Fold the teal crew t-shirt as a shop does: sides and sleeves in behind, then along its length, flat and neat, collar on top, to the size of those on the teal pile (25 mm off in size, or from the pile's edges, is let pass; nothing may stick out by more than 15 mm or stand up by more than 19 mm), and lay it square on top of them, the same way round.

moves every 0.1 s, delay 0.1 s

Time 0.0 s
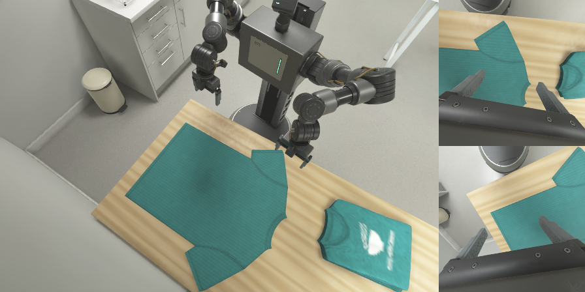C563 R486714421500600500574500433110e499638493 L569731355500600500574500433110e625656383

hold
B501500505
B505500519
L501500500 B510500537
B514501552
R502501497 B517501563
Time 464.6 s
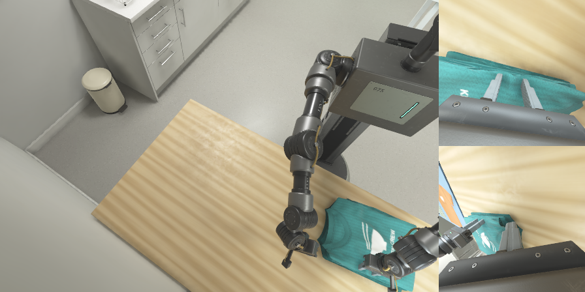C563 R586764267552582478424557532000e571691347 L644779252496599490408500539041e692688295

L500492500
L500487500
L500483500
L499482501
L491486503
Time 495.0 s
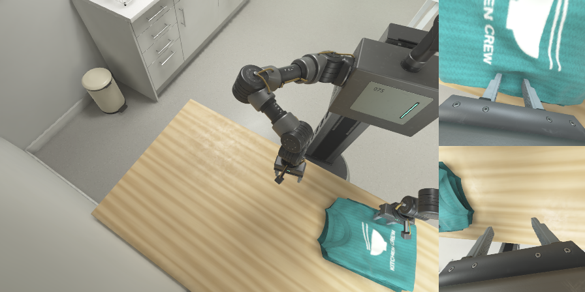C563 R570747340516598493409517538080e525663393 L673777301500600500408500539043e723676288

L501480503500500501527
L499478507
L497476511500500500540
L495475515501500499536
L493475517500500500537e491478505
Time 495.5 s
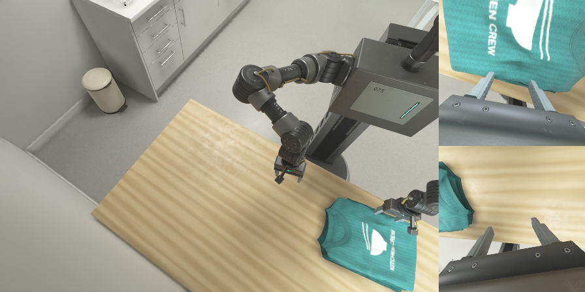C563 R570747340516598493409517538080e525663393 L672766305500600500408500539088e724668290

L493479516
L494484512500500500500
L497491506
hold
L500500500
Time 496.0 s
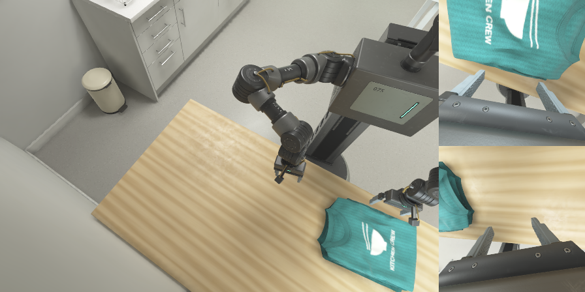C563 R570747340516598493409518538080e525663393 L670759310500600500408500539110e721662291

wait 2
L506499499
L512498498
L520497495
L524496494
L526496494
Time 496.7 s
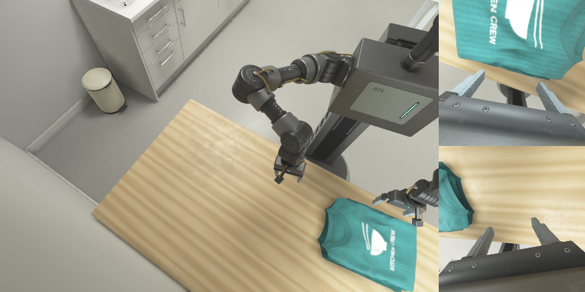C563 R570747340516598493409518538080e525663393 L674759309500600500408500539110e725661291

L525496495
L522497495
L517497496
L510498497
L504499499
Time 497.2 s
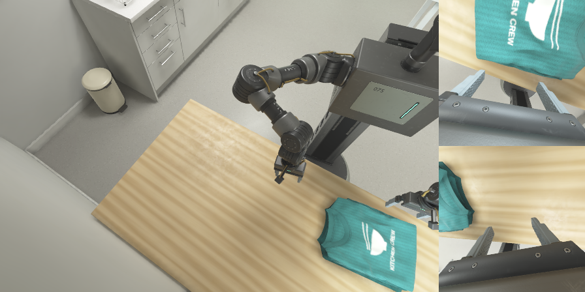C563 R570747340516598493409518538080e525663393 L685757306499600500408500539110e739661292

hold
hold
L497502499500500500495
L493505497
L487509496500500500495
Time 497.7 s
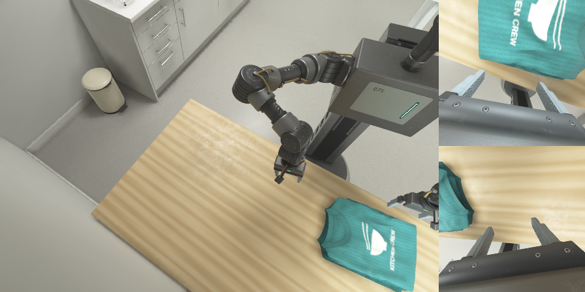C563 R570747340516598493409517538080e525663393 L685757305500600500408500539105e738662292

L484513495500500500495
L483516495500500500495
L484518495500500500495e482510496
L487518497500500500495
L489519497500500500495
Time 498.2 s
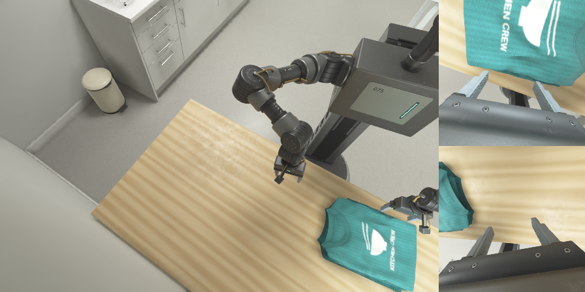C563 R570747340516598493409517538080e525663393 L678764303500600500408500539093e729667290

L491520498500500500495
L493520499500500500495
L496517500500500500495
L498513499499500501495
L500510500500500501495
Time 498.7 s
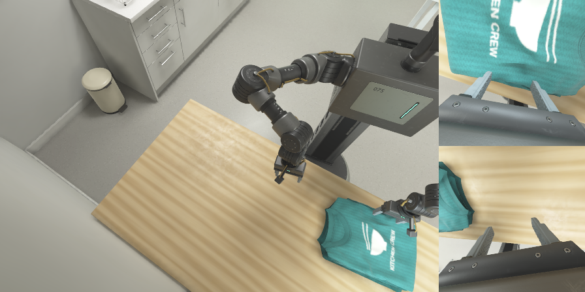C563 R570747340516598493409517538080e525663393 L674773302500600500408500539080e725673289

L500508500500500500495
L500507500500500500495
L500506501500500500495
L500504502500500500495
L501503502500500500495
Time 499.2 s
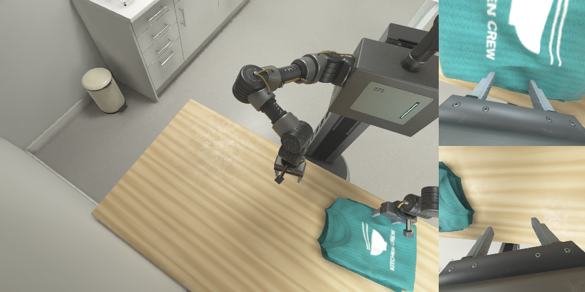C563 R570747340516598493409518538080e525663393 L674777303500600500408500539068e724676288

L501501503500500500495
L502500503500500500495
L501500504500500500495
L501500503500500500495
L501500503500500500495
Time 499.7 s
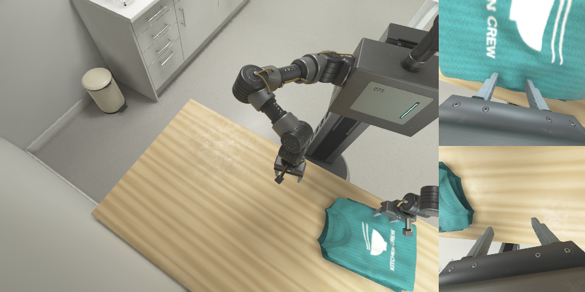C563 R570747340516598493409517538080e525663393 L675777304500600500408500539058e725676288

L502500503500500500495
L501500502500500500495
L501500501500500500495
L500500500500500500495
L500500500500500500495
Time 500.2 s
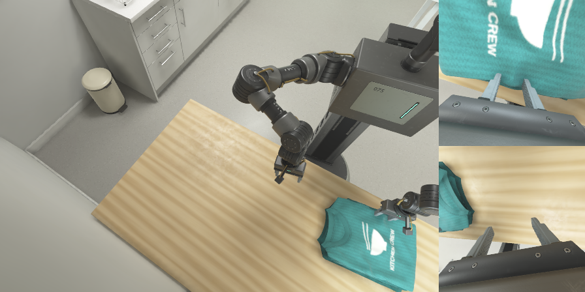C563 R570747340516598493409517538080e525663393 L675777305500600500408500539043e725677288

L500500500500500500495
hold
hold
L501500501
L501500502
L501499503
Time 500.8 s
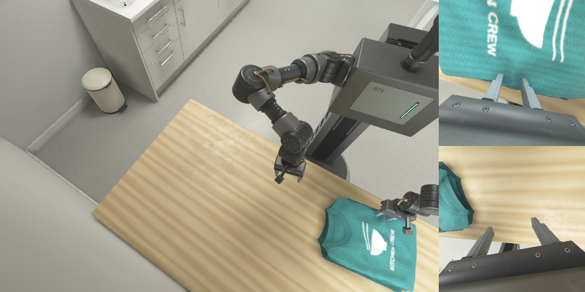C563 R570747340516598493409517538080e525663393 L675778305500600500408500539038e725677288

L501497504
L501494504
L501492503
L501488502
L499484502500500500532
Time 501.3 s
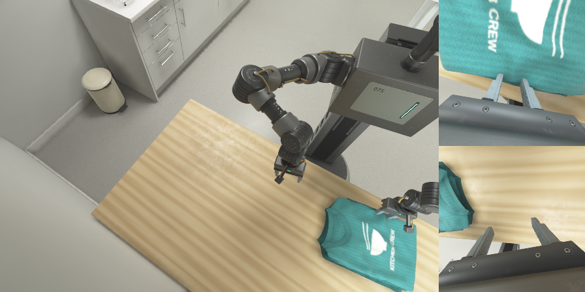C563 R570747340516598493409517538080e525663393 L676775306500600500408500539038e725675289

L496479504
L493476505500500500540e493477504
L490475505500500500540e492478504
L489475505500500500540e491479505
L489479505500500500537
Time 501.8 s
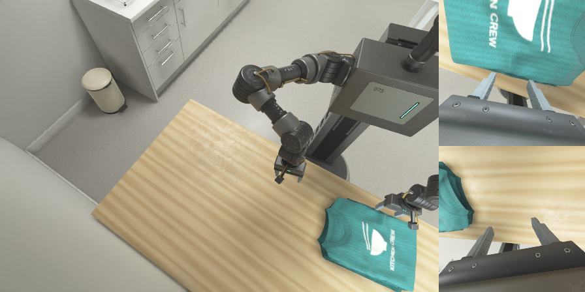C563 R570747340516598493409518538080e525663393 L673765308500600500408500539081e723665290

L491484504
L495491503
hold
L500500500
hold
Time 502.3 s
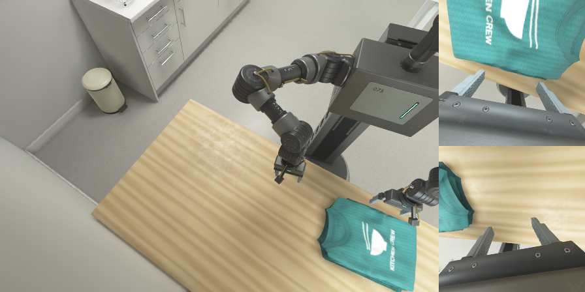C563 R570747340516598493409517538080e525663393 L670759310500600500408500539110e721662291

hold
L506499499
L512498497
L519497495
L524496494
L526496494
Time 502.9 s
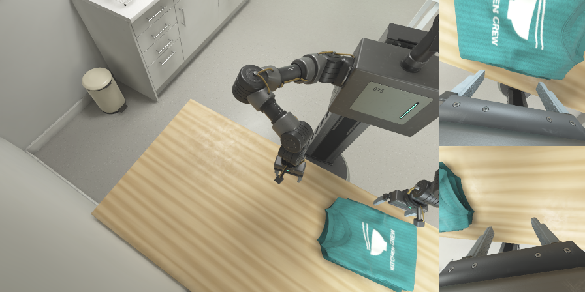C563 R570747340516598493409518538080e525663393 L676758308500600500408500539110e728661291

L526496494
L522497495
L517497496
L510498498
hold
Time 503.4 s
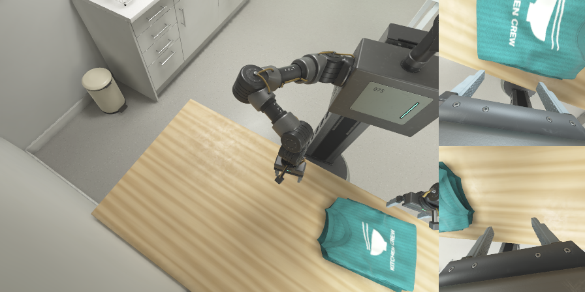C563 R570747340516598493409517538080e525663393 L686757306500600500408500539110e739661292

hold
hold
L497502498500500500495
L493504497
L488508494
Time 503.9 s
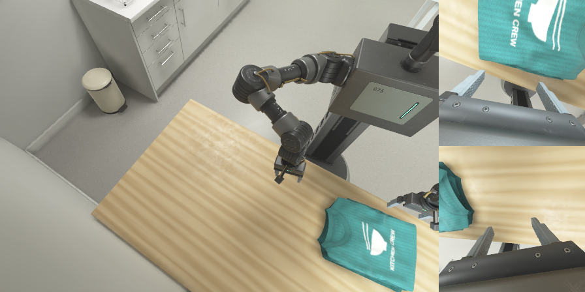C563 R570747340516598493409517538080e525663393 L685757305500600500408500539105e738662292

L484510493500500500495
L483513492e482508496
L485514493500500500495e482508497
L487516494
L489517495500500500495
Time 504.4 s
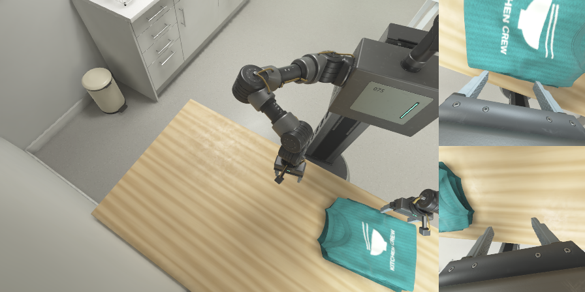C563 R570747340516598493409517538080e525663393 L678764302500600500408500539095e730666290

L491518496
L493517497500500500495
L495515498
L497511499499500501495
L498510500
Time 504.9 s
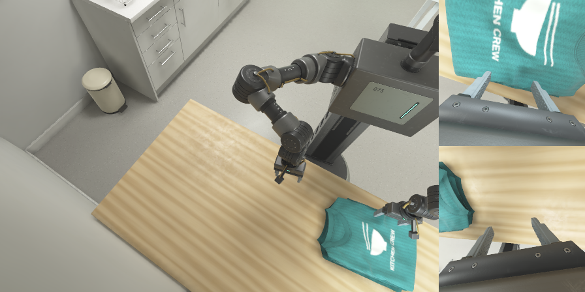C563 R570747340516598493409517538080e525663393 L674771300500600501408500539080e726671289

L499511501500500500495
L499512501
L499512500500500500495
L499511500
L499511501500500500495
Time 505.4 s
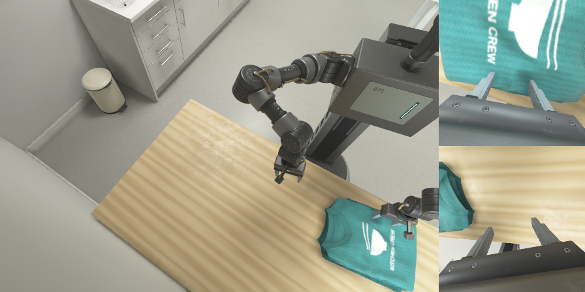C563 R570747340516598493409518538080e525663393 L674776300500600500408500539070e725675289

L499509501
L499507501500500500495
hold
L500501500500500500495
L500498500
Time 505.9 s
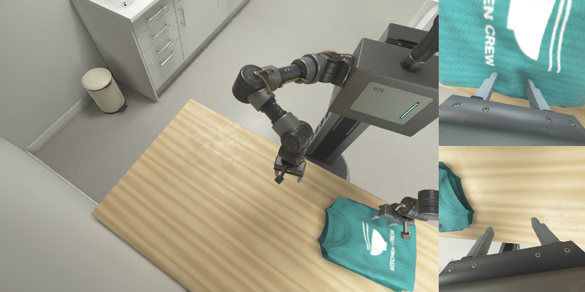C563 R570747340516598493409518538080e525663393 L673779301500600500408500539056e724678288

L500495500500500500495
L500490500
L500486500500500500495
L500482501e500484502
L499480502500500500504
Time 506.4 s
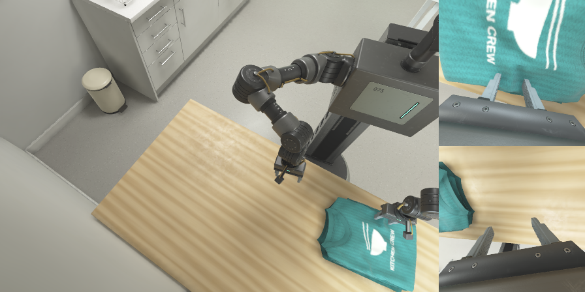C563 R570747340516598493409517538080e525663393 L673775301500600500408500539046e724676288

L499478507
L498476513500500500540
L496476517500500500540
L493477519500500500540
L493481515500500500532
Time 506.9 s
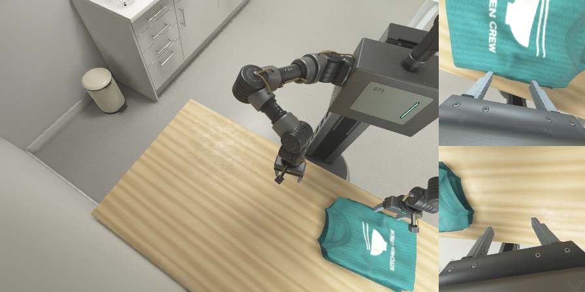C563 R570747340516598493409517538080e525663393 L672764306500600500408500539085e724667290

L493485511
L496492505
hold
hold
hold
L506498499
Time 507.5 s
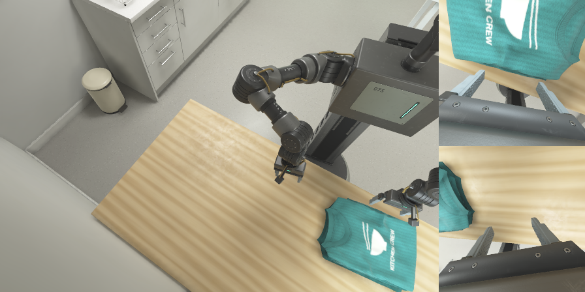C563 R570747340516598493409517538080e525663393 L670759309500600500408500539110e721663291

L512496498
L520493496
L524492495
L527492493e528491504
L526492494
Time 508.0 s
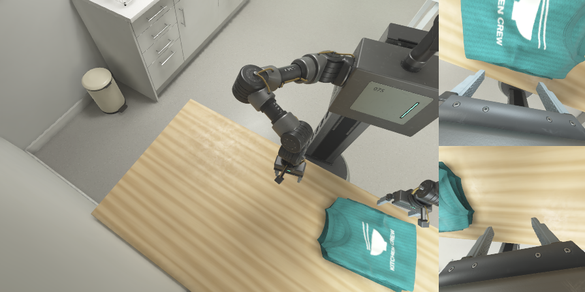C563 R570747340516598493409518538080e525663393 L679756307500600500408500539110e731661291

L522493495
L517494496
L510497497
hold
hold
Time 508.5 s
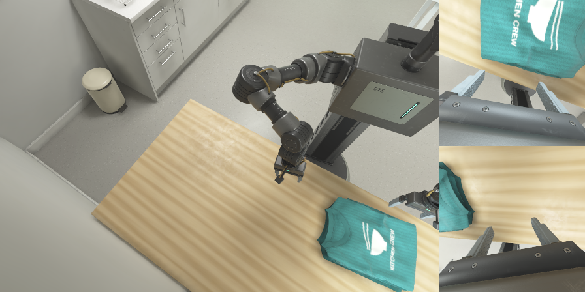C563 R570747340516598493409517538080e525663393 L686754306500600500408500539110e739659293

hold
L496503499500500500495
L492506498
L487511496
L483514494500500500495
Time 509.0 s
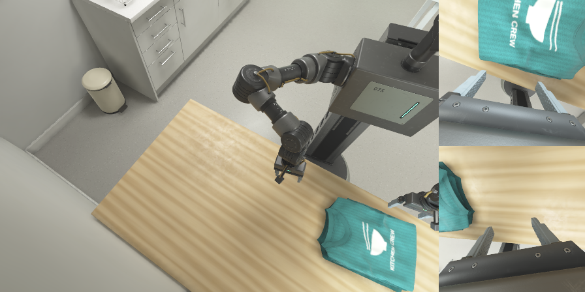C563 R570747340516598493409517538080e525663393 L683756305500600500408500539105e737661292

L482517494
L483518495500500500495
L485520496
L488521496500500500495
L490521497
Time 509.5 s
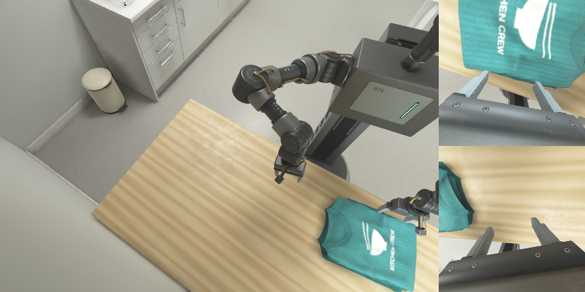C563 R570747340516598493409517538080e525663393 L675765302500600500408500539090e728668290

L492520498499500500495
L494517499
L497513499500500501495
L499511500
L500511500500500500495
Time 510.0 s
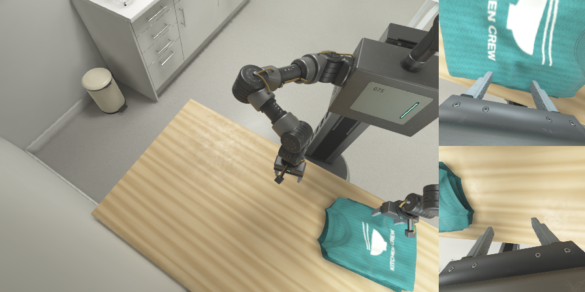C563 R570747340516598493409518538080e525663393 L673773302500600500408500539080e725674289

L500511500
L499510500500500500495
L499507500
L500505500
L501503500500500500495
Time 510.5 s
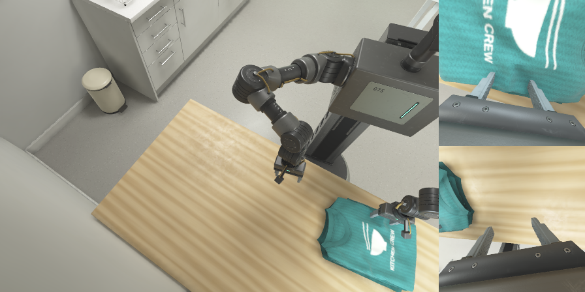C563 R570747340516598493409518538080e525663393 L673777302500600500408500539070e724677288

L500502501e498498500
L500501501500500500495
hold
L500500500500500500495
hold
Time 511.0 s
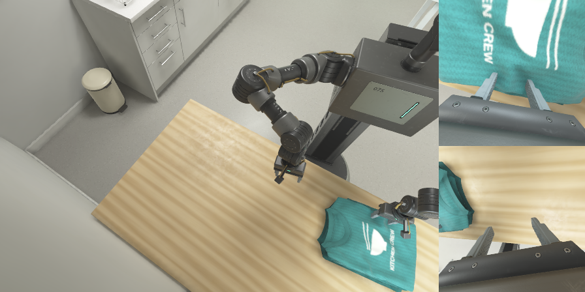C563 R570747340516598493409518538080e525663393 L673778302500600500408500539055e723677288

L500500500500500500495
hold
L499500500500500500495
hold
L500500500500500500495
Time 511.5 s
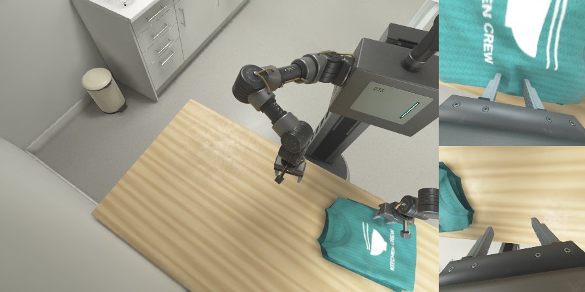C563 R570747340516598493409518538080e525663393 L673778302500600500408500539045e723677288

hold
L501500500500500500495
hold
L500499500500500500497
hold
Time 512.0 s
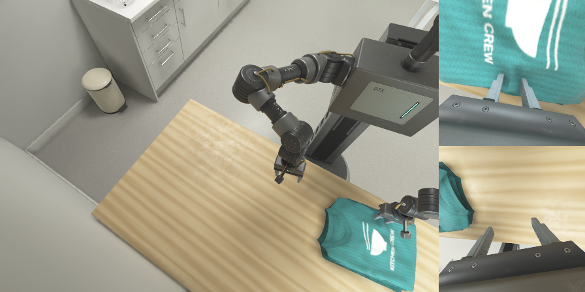C563 R570747340516598493409517538080e525663393 L673778302500600500408500539032e723677288

hold
L500500500500500500507
hold
hold
L500500501
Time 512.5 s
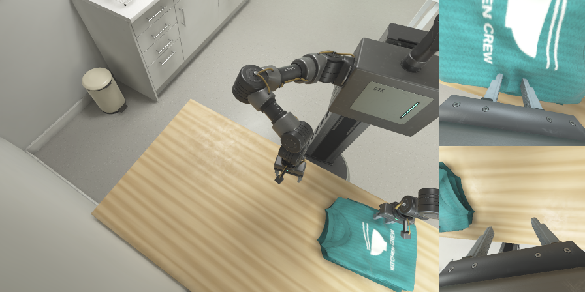C563 R570747340516598493409517538080e525663393 L673778302500600500408500539039e723677288

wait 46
L500500500500500500505
L499500500
hold
hold
hold
hold
L500499500500500500504
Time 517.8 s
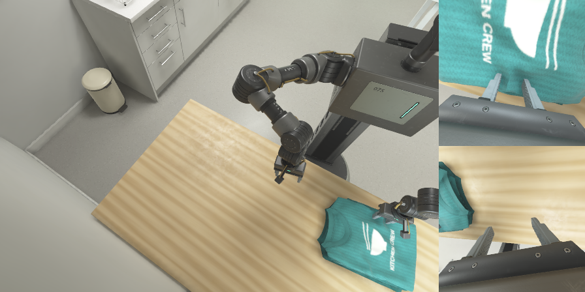C563 R570747340516598493409517538080e525663393 L672778302500600500408500539044e722677288

L500497500
L500495500
L500492500
L500489500499500500504
L500486500
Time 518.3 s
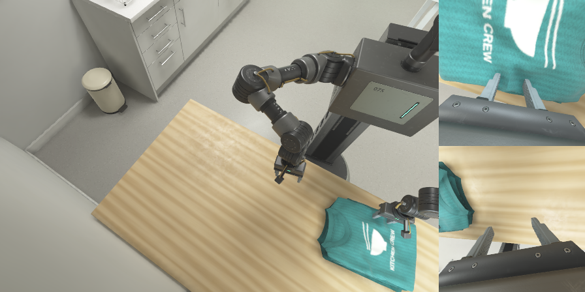C563 R570747340516598493409517538080e525663393 L672776302500600500408500539048e723676289

L500483502500500500518
L499480506
L498477511500500500529
L498476515
L497477516500500500526
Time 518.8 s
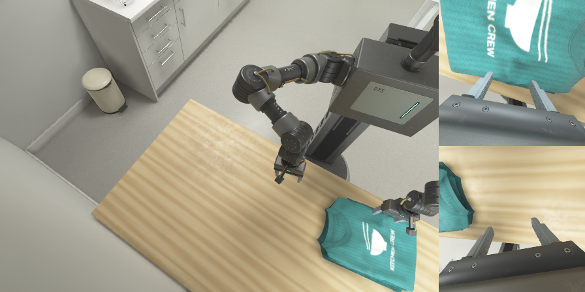C563 R570747340516598493409517538080e525663393 L672767304500600500408500539092e723668290

L495480514
L495485510
L496492506
L498497502
hold
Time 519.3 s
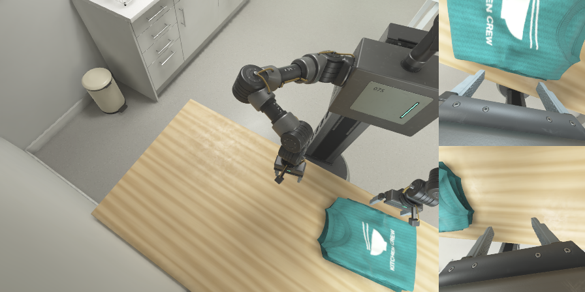C563 R570747340516598493409518538080e525663393 L670759309500600500408500539110e721663291

hold
L506498499
L512496497e513494501
L520494496e521492502
L524493495
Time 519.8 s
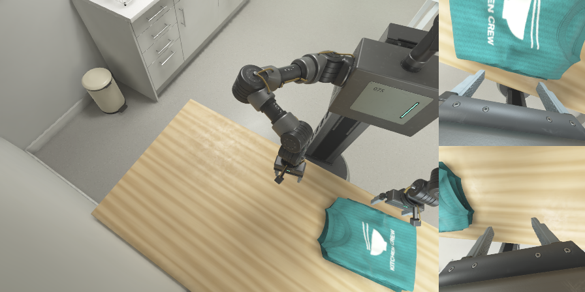C563 R570747340516598493409518538080e525663393 L673758309500600500408500539110e725662291

L526492494
L526492494
L522493494
L517495496
L510497498
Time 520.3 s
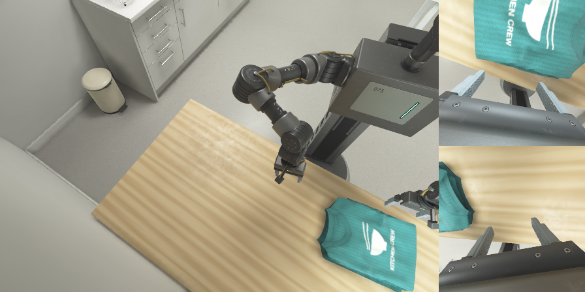C563 R570747340516598493409518538080e525663393 L684755306500600500408500539110e738660292

hold
hold
hold
L497502498500500500495
L494506497
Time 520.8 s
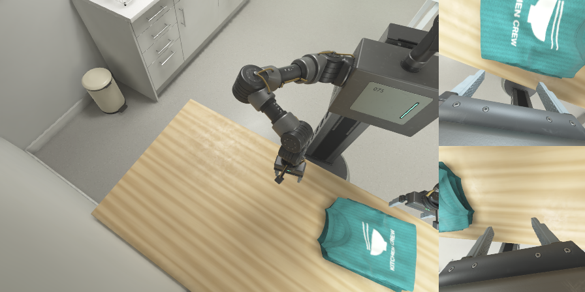C563 R570747340516598493409518538080e525663393 L686754306500600500408500539110e740660293

L491511495
L488515494500500500495
L488517493
L488519494500500500495
L490520495
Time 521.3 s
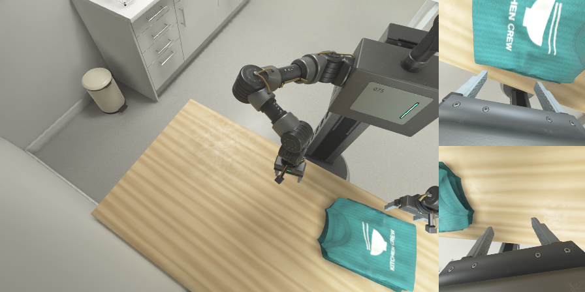C563 R570747340516598493409517538080e525663393 L681761303500600500408500539095e734665290

L491521496500500500495
L493521497e489513497
L494520497500500500495
L496517499
L497513499500500500495
